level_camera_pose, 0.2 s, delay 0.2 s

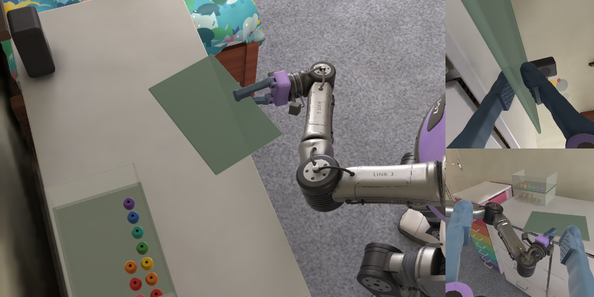R 350 920 1038, -58 7 -81, -75 34 57, 100. L 53 1210 853, -97 0 -26, 0 -100 0, 5. Camera 2109, 1 86 51, 100 -1 0
R587730509442507419425534557100 L513803463403500474500400500005

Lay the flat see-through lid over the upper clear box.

L510781454403500477500400500000
